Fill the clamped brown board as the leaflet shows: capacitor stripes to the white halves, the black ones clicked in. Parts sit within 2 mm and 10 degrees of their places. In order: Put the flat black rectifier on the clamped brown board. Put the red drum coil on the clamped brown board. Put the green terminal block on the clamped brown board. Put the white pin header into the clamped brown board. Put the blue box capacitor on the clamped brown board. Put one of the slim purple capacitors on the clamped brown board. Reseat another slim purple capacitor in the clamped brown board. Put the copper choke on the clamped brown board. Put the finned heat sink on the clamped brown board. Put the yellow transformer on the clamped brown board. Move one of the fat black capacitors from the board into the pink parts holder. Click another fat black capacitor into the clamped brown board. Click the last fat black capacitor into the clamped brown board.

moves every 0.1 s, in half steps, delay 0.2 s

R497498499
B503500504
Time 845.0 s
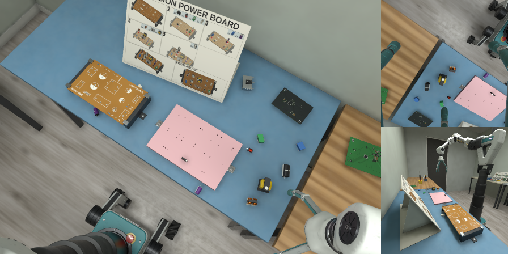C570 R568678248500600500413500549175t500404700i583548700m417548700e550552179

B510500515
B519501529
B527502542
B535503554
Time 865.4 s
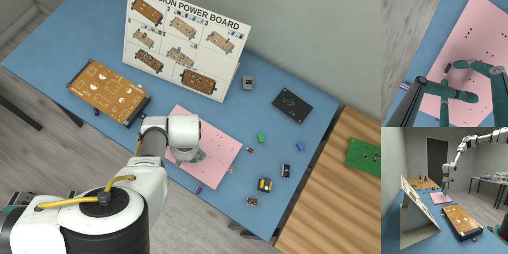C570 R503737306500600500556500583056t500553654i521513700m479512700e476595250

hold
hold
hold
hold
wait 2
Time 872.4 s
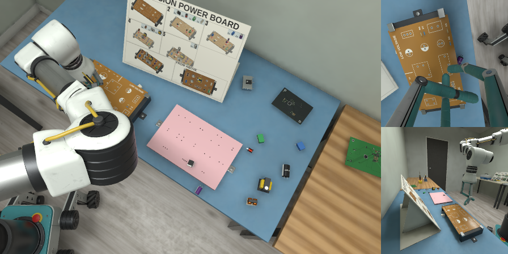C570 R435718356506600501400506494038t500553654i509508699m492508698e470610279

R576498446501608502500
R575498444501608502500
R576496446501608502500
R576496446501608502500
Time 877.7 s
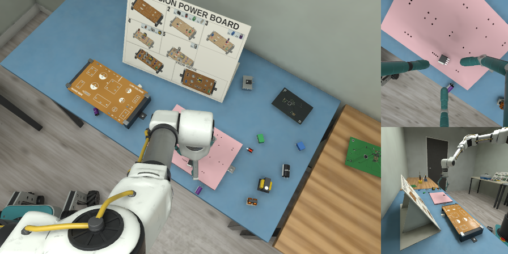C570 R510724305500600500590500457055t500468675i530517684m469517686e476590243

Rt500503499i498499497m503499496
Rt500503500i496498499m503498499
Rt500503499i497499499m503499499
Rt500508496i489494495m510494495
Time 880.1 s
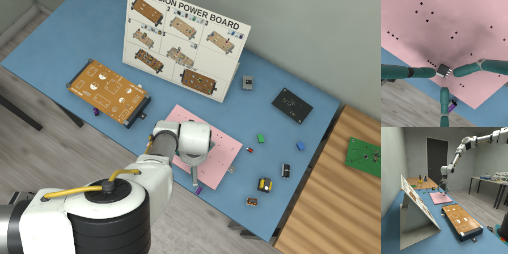C570 R509743305500600500591500458032t500478667i519511667m481512667e476600254

R496510497
R497508499
hold
hold
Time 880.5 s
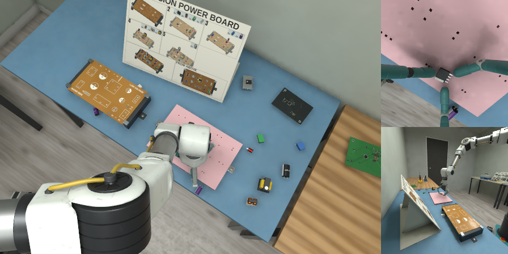C570 R510747305500600500591500458032t500478667i519511667m481512667e476602256

hold
hold
R496498497
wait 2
R496498497t500500501
hold
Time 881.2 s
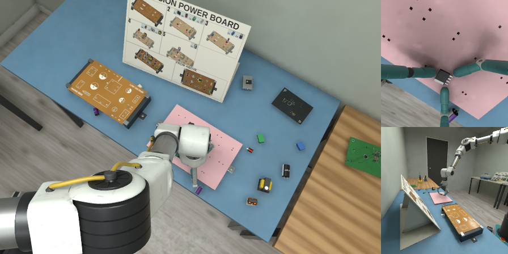C570 R510748305500600500591500458032t500478667i519511667m481512667e475602256

R496500497
R496500495
Rt500499501
hold
hold
R496502497
hold
hold
Rt500498502
Rt500497502
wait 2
R496502497t500504501i496498500m504497500
hold
Rt500504501
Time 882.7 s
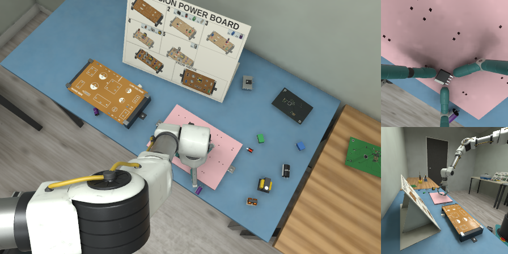C570 R509748305500600500591500458032t500478667i519511667m481511667e475602256

Rt500504501i496498501m504498501
Rt500504501i496498500m504498500
Rt500500501i500499500m501500500
Rt500501499i497498498m503498498
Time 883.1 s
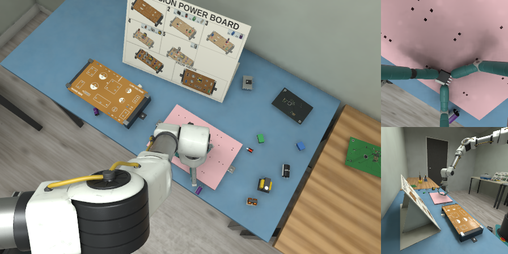C570 R509748305500600500591500458021t500484667i515509668m485508668e475602256

Rt500502498i496497497m504498497
Rt500504498i495497497m505497497
Rt500503499
Rm504498499
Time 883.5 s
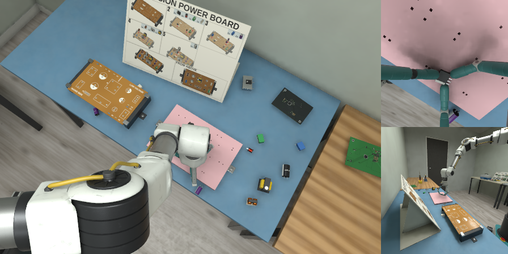C570 R509748305500600500591500458020t500484666i515509667m486508666e475603257

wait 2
R498492496
R498486496
R498478496
R496474497m504498498
R495472498
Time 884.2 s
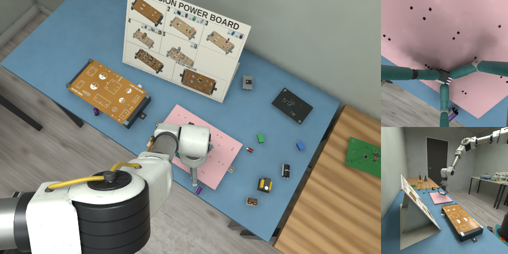C570 R510747305500600500591500458018t500485666i514508667m487507667e476601256

R496474497
R496482497
hold
R497494499
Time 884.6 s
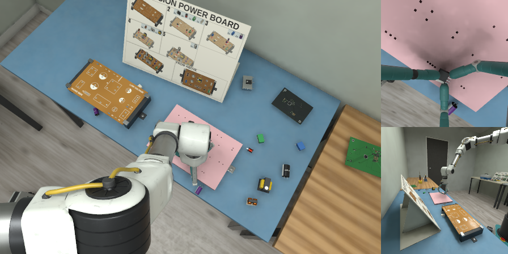C570 R509743304500600500591500458018t500485666i514508667m487507667e476599253

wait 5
R496494497
hold
hold
hold
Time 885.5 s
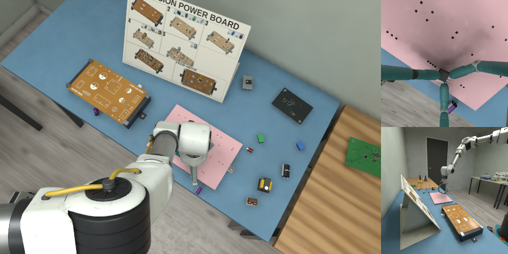C570 R510742305500600500591500458018t500485666i514508667m487507667e476599253

R465476515500482500500
R431456531500466500500
R400456546500452500500
R386472550500446500500
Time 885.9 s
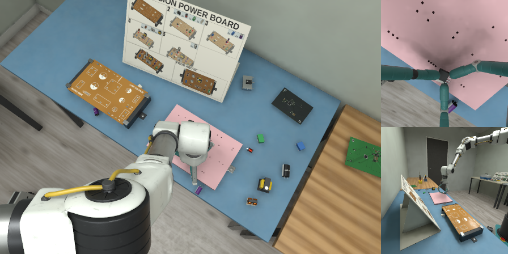C570 R507741306500600500593500463018t500485666i514508667m487507667e476597251

R382490554500442500500
R382504554500442500500
R392522547500448500500
R406536540501456502500
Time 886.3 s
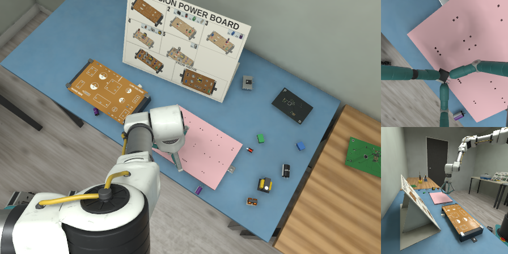C570 R488736315500600500600500495018t500485666i514508666m487507667e476597252

R439540525501470502500
R468534513
hold
hold
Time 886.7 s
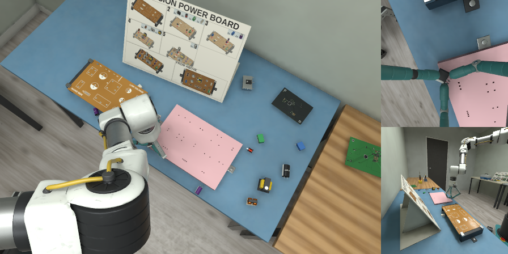C570 R473742322500600500598500519018t500485666i514508666m487507667e475603258

R498500496
Rt500503498i497498499m503498498
hold
hold
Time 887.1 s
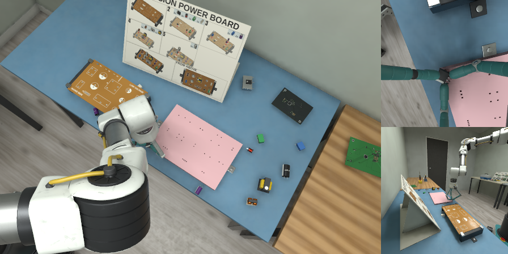C570 R473744322500600500598500520018t500485666i514508666m487507667e475604259

R500500500
R500502500
R500504500
R497506499501500497500
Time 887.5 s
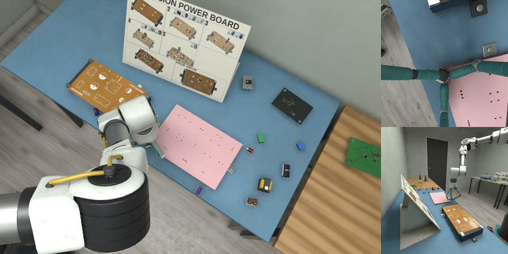C570 R473745322500600500598500520018t500485666i514508667m487507667e475604259

R497508499
R496508497
R499506498500500500500
hold
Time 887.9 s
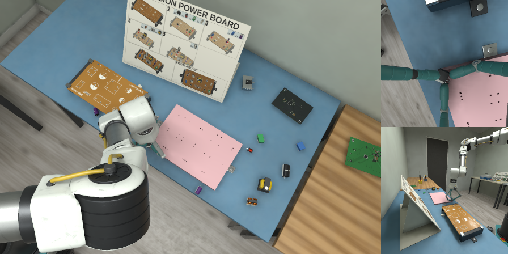C570 R473746322500600500598500520018t500485666i514508667m487507667e475605260

hold
hold
hold
hold
hold
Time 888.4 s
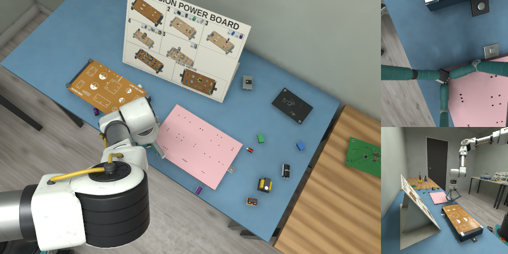C570 R473747322500600500598500520018t500485665i514508667m487507666e475605260

hold
R499500498
Ri497497498m502498499
R498502496
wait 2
Rt500502500i498498499m502498500
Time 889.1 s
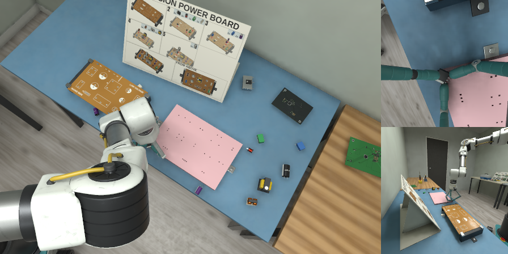C570 R474747322500600500598500520018t500485665i514507667m487507666e475605260

Rt500501500i499499500m501499500
Rt500499500i501500500m499500500
Rt500498500i501501500m499501500
R496500497t500497500i502501500m498501500
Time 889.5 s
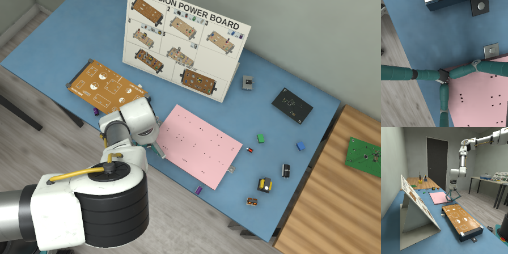C570 R474747322500600500598500520018t500485665i514507667m487507666e475605260

Rt500497501i503502500m497502500
Rt500493501i506503500m494504500
Rt500492502i507504500m493504501
hold
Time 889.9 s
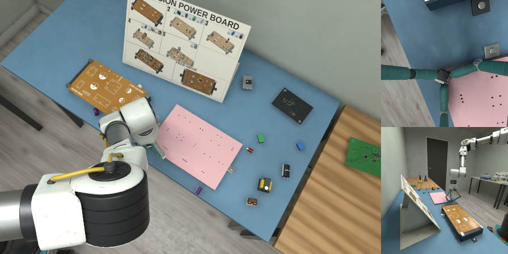C570 R474748322500600500598500520027t500481665i518510667m483509666e475606260

Rm497502501
hold
Ri500501500
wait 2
R499468498
